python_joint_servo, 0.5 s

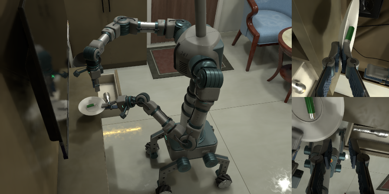R joints 103 17 -93 76 -86 90 -135, 581 -45 292, 0 0 -100, 26 -97 0, 28. L joints 20 16 -37 122 -14 -56 -57, 549 49 226, 92 -26 -31, 30 -8 95, 2. Torso joints 233. Base. Camera 549 1206 1319, -14 -73 -67, -98 19 0
right.servo_j([1.803, 0.296, -1.615, 1.335, -1.495, 1.564, -2.363])
right.gripper.move(0.028)
left.servo_j([0.345, 0.274, -0.643, 2.135, -0.249, -0.985, -0.996])
left.gripper.move(0.002)
torso.move(0.233)
base.move(0.000, 0.000, 0.000)

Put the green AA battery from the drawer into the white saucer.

right.servo_j([1.831, 0.529, -1.600, 1.567, -1.475, 1.598, -2.362])
left.servo_j([0.345, 0.478, -0.519, 2.069, -0.060, -0.806, -0.979])
left.gripper.move(0.000)
